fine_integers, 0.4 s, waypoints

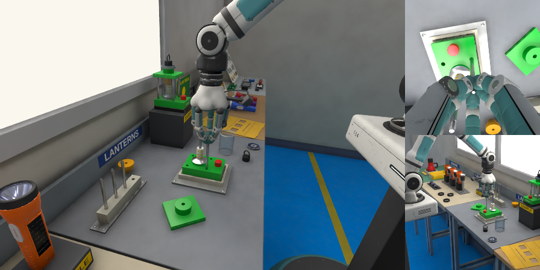R 556 -11 155, -3 4 -100, 93 37 -2, 4, tips 0 -7 147, 9 -1 147, 6 9 148, -6 10 147, -9 -2 147. Camera 492 548 428, 13 -89 -43, -98 -17 5
55611,-1147,15485,-17314,-25643,-174,379,0,-681,14742,857,-107,14705,600,944,14774,-648,974,14685,-906,-206,14703

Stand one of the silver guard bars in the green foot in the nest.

55662,-1178,14356,-17315,-25648,-178,0,0,215,14210,-411,146,13951,-192,-191,14028,79,-153,13964,-82,303,14182
